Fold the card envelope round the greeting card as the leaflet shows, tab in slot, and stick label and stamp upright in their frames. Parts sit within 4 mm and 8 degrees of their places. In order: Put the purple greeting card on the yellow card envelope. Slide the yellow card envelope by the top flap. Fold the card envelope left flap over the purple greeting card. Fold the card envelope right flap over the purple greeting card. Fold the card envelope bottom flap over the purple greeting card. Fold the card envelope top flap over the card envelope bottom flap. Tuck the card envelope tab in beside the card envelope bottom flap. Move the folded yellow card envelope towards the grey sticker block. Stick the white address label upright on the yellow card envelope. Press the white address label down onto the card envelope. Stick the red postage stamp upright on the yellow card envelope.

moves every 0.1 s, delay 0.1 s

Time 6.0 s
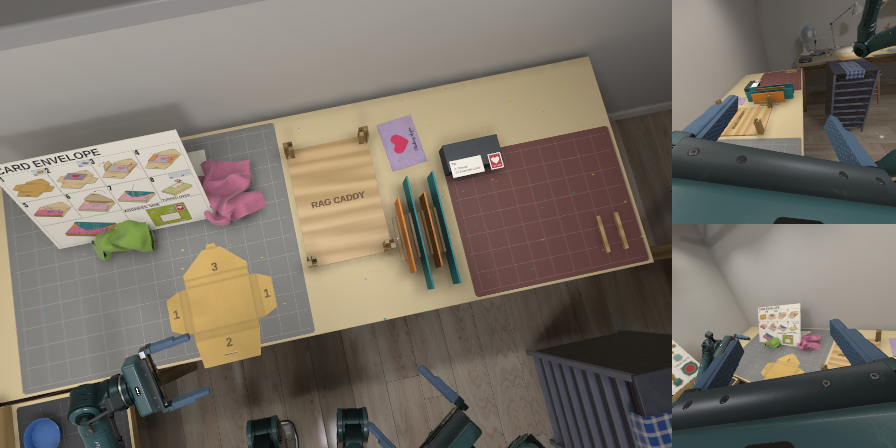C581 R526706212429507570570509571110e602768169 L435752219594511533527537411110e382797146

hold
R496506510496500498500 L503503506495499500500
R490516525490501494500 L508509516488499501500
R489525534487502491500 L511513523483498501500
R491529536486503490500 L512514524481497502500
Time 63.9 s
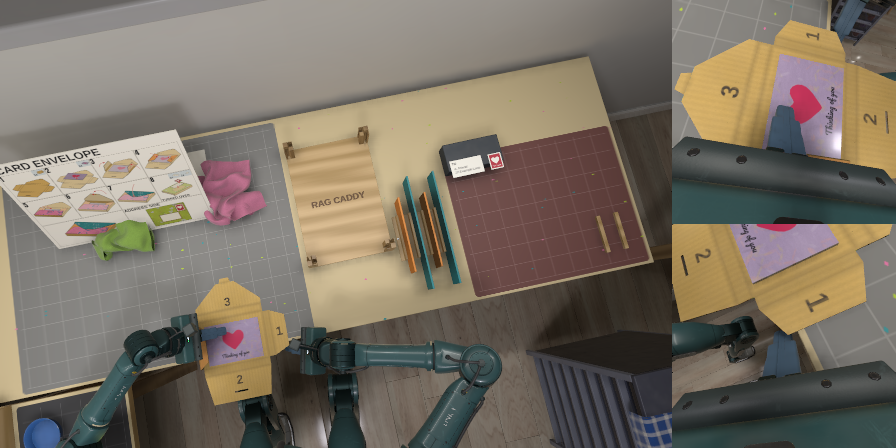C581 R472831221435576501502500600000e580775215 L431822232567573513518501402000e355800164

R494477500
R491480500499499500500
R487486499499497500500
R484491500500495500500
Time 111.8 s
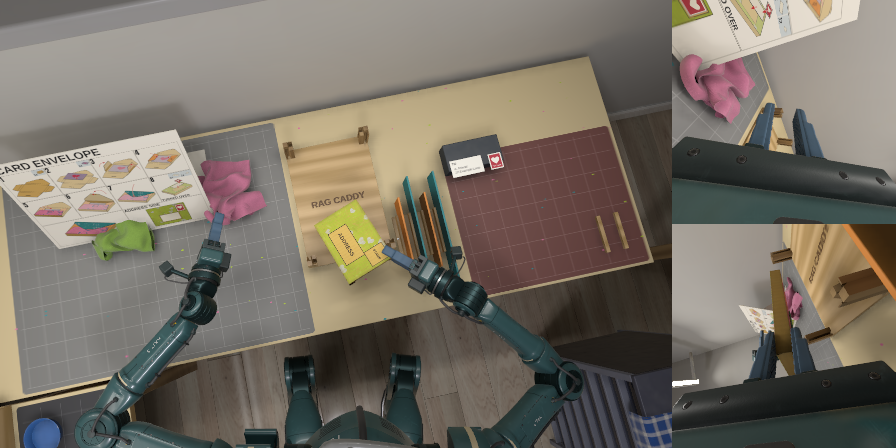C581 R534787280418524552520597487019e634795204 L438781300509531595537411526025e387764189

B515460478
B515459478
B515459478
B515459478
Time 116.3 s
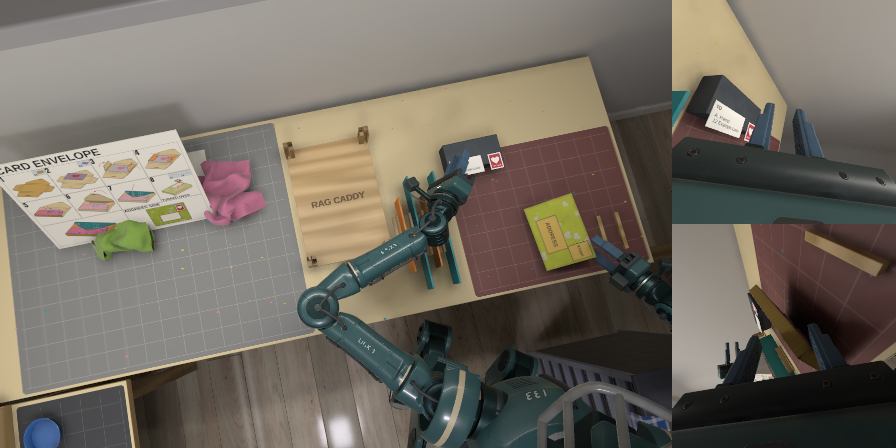C581 R663805285443544569528590466060e732796184 L578781336539531587543411512025e494764247

R503523496485500488500
R505523494485500488500
R508516489489500491500
R512507485493500494500 L501501499500499500500
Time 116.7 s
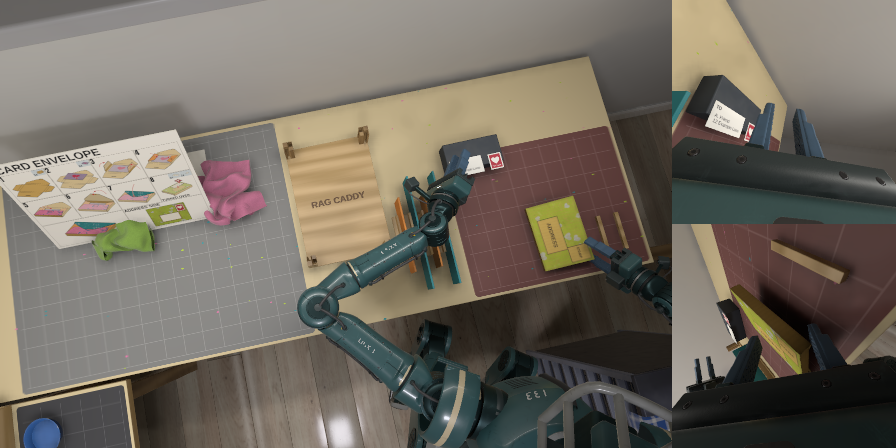C581 R665815283452566558542575449060e732794189 L578781336539531587543411513025e494764247

R515498482496500497500 L505505495500495502500
R515490481498500498497 L509510492499491505500
R511480484501498496500 L511512490499489506500
R505473490503495494497 L511513489499488506500
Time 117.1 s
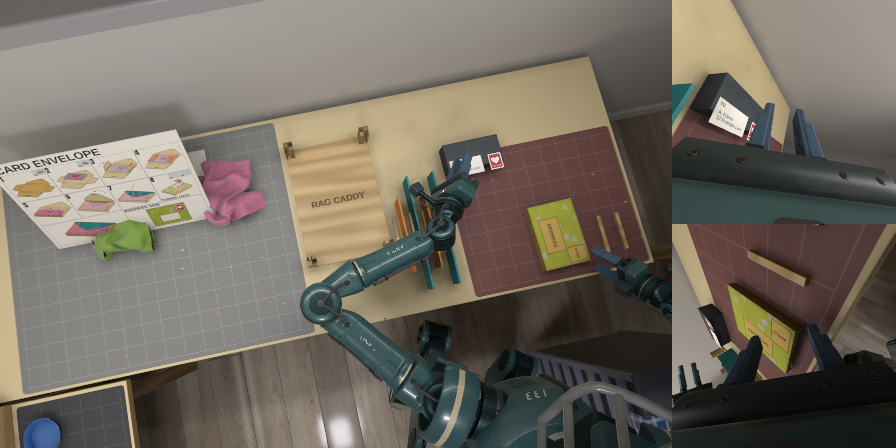C581 R671813275456571555545570445057e736789183 L581783334530533589546413517025e498765252

R497480495504492490500e502487507 L511513489499488506500
R492492499505490486497e499490513 L511512490499488506500
R490498500506489485500 L511512489499488506500
R489499500506489485497 L511513489499488506500
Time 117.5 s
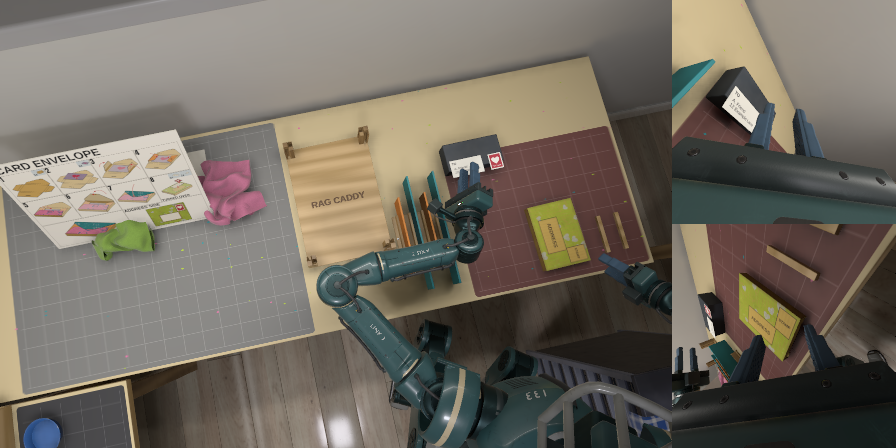C581 R669806273461574555563565457051e736785187 L585789329511536593549417527025e508765261

R490499500506489485500 L511513488499488506500
R489499501507489485497 L511512489500488506500
R490499501507489485500 L511512488500488506500
R489498500506489485497 L510512488499489505500
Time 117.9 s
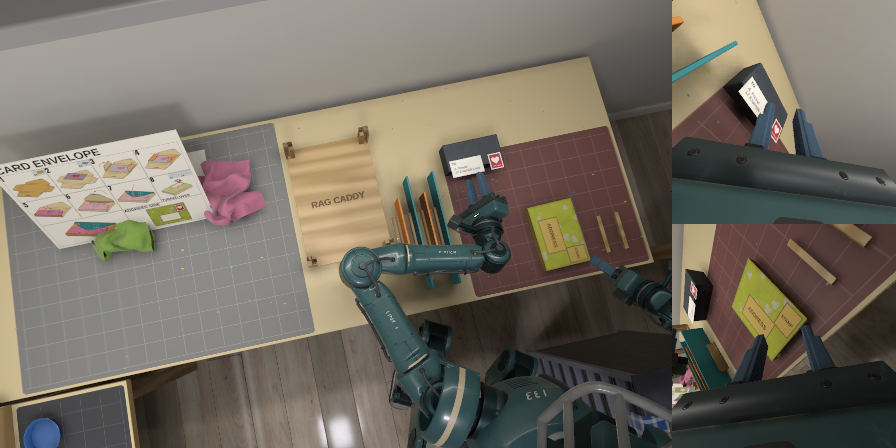C581 R666806273468577556580554472045e734784191 L589793325494537593551421535025e518767268

R490498500506490485500 L506507493499493503500
R490498501506490485497 L502502498
R489498501506489485500 L500500500500499500500
R490498501506489485497
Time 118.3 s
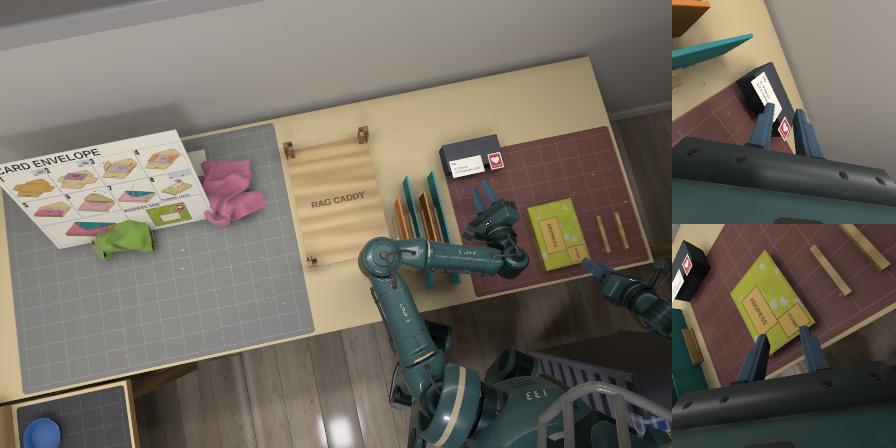C581 R661805273477577559593536489039e732783198 L592797321482537591551424541025e527768272

R490498501507489485500
R489498501507489485497
R489498501506489485500
R490497501506490486497
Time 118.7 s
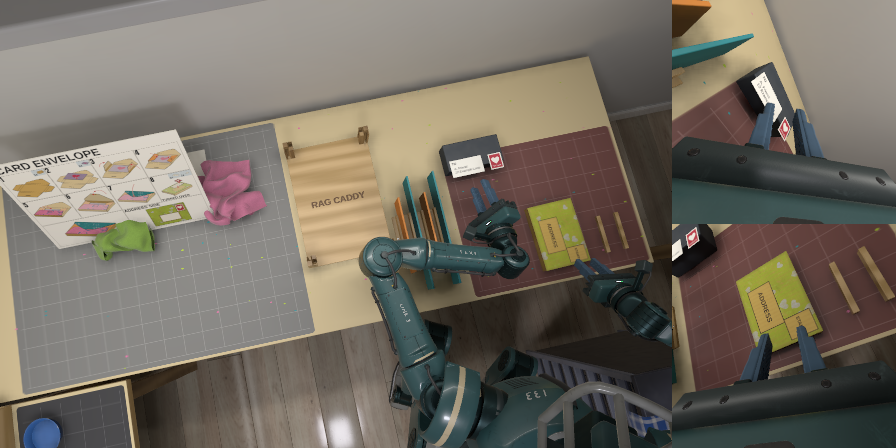C581 R656804274485576564599511510033e728780205 L592797321482537591550424541025e527769273

R494498500504494491500
R498500500501498497497
hold
R500500500500500500497
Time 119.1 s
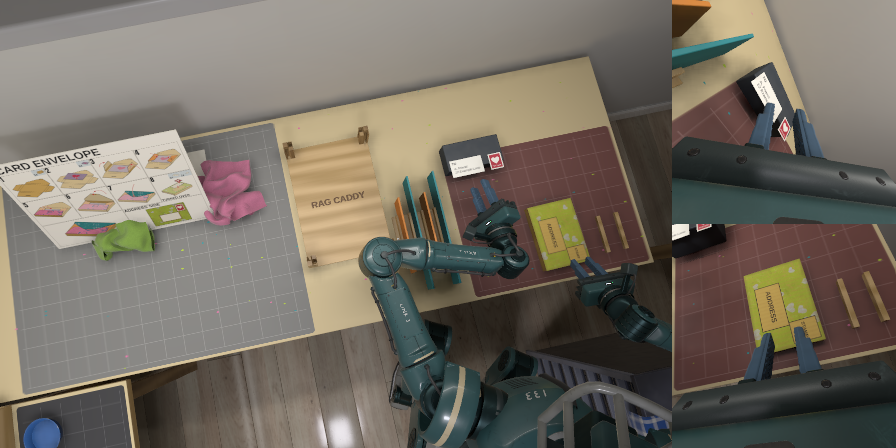C581 R654803274489574566598500517027e727779207 L592797321482537591550424541025e527768273

hold
R500500500500500500497
hold
R500500500500500500497 L499499499
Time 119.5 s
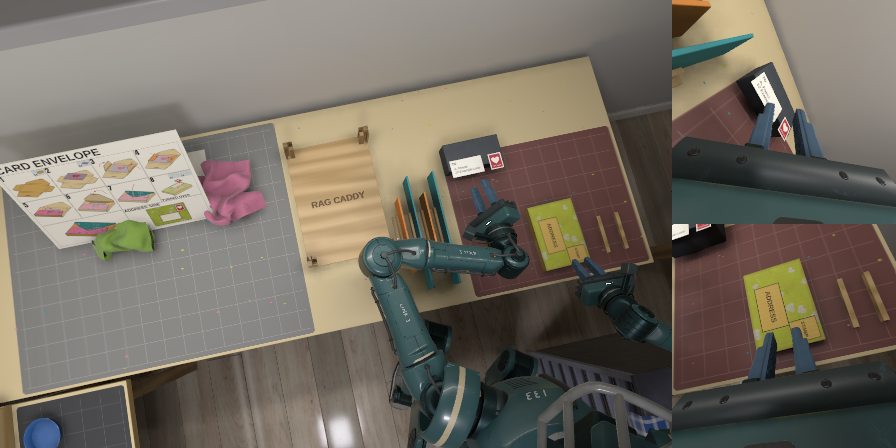C581 R654803274489574566598499518021e727779207 L592797321482537591550424541025e527768273

hold
R500500500500500500497
hold
R500500500500500501497
